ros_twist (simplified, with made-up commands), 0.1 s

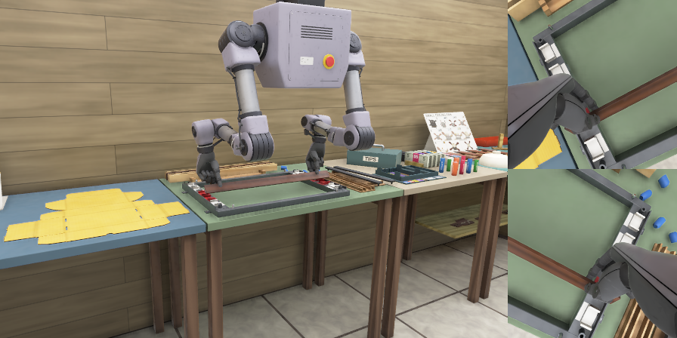R 195 -233 76, -63 18 -76, 77 -1 -64, 0, tips 15 39 124, 21 55 125, 5 45 63, -12 42 56, -28 40 51. L 197 228 74, -63 -17 -76, -77 0 64, 0, tips 14 -39 124, 21 -55 125, 5 -45 63, -12 -42 56, -28 -39 51. Base. Camera -1124 770 462, 86 -45 -22, -46 -89 0

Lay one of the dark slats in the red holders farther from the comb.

right_twist: {linear: {x: -0.001, y: 0.001, z: -0.031}, angular: {x: 0.00, y: 0.00, z: 0.00}}
right_gripper: {position: 0.000}
right_thumb: {thumb_x: 0.000, thumb_y: 0.000, thumb_z: 0.000}
right_index: {index_x: 0.000, index_y: 0.000, index_z: 0.000}
right_middle: {middle_x: 0.000, middle_y: 0.000, middle_z: 0.000}
right_ring: {ring_x: 0.000, ring_y: 0.000, ring_z: 0.000}
right_little: {little_x: 0.000, little_y: 0.000, little_z: 0.000}
left_twist: {linear: {x: -0.005, y: 0.001, z: -0.026}, angular: {x: 0.00, y: 0.00, z: 0.00}}
left_gripper: {position: 0.000}
left_thumb: {thumb_x: 0.000, thumb_y: 0.000, thumb_z: 0.000}
left_index: {index_x: 0.000, index_y: 0.000, index_z: 0.000}
left_middle: {middle_x: 0.000, middle_y: 0.000, middle_z: 0.000}
left_ring: {ring_x: 0.000, ring_y: 0.000, ring_z: 0.000}
left_little: {little_x: 0.000, little_y: 0.000, little_z: 0.000}
cmd_vel: {linear: {x: 0.000, y: 0.000}, angular: {z: 0.00}}
